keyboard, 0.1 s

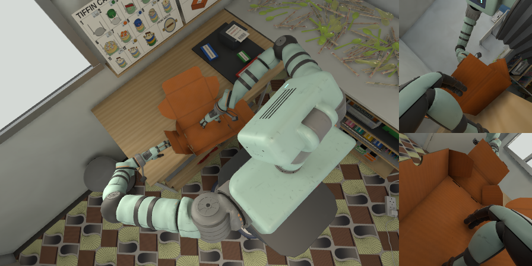R -28 986 417, 0 100 0, -96 0 -29, 72, tips 13 -3 105, 18 82 105, 3 82 105. L -248 947 274, 54 74 40, -60 67 -44, 71, tips 13 2 105, 17 -81 105, 3 -81 105. Base. Camera 1764, -8 93 35, 100 9 0

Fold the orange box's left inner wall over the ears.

R> a1 f3 L> a2 f1 w5 e1 x1
